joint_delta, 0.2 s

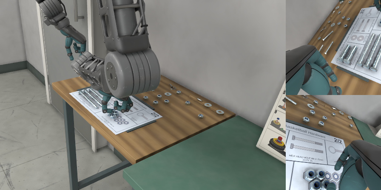R joints -2 30 -81 107 -32 -90 113, 184 -88 21, 0 0 -100, 88 -47 0, 18, tips 17 24 107, 17 69 108, 7 44 67, -10 41 59. L joints -11 83 -63 137 -17 -37 69, 181 247 129, -8 5 -100, -84 54 10, 4, tips 15 -33 124, 16 -61 126, 6 -44 74, -10 -40 66. Torso joints 531. Base. Camera -296 -847 568, 55 70 -46, 80 -59 5

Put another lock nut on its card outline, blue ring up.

R540551511532543540463499t500501499i500501500m500500506r500499505 L500501500501500499500500t500500500i500501500m500500500r500499499 B500500500
